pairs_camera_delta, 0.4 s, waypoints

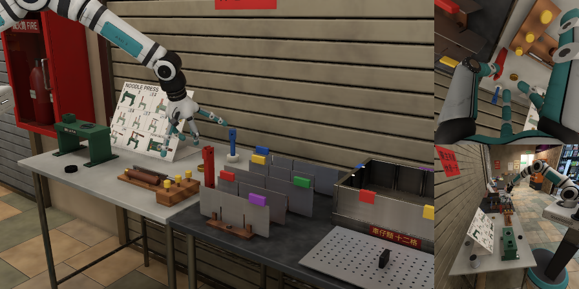R -84 -23 1402, 24 82 53, -47 -38 80, 47, tips 0 -34 145, 110 -36 131, 18 25 145, -18 25 145, -110 -36 131. Base. Camera 615, -2 -95 -31

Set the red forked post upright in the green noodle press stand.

position x=+27 y=+2 z=+27 rotation rx=-4.6 ry=-6.4 rz=-8.1 grip=+9 thumb thumb_x=+0 thumb_y=-2 thumb_z=+2 index index_x=+2 index_y=-1 index_z=-3 middle middle_x=+4 middle_y=+4 middle_z=+2 ring ring_x=-4 ring_y=+4 ring_z=+2 little little_x=-2 little_y=-1 little_z=-3 | base forward=+0 left=+0 turn_left=+0.0
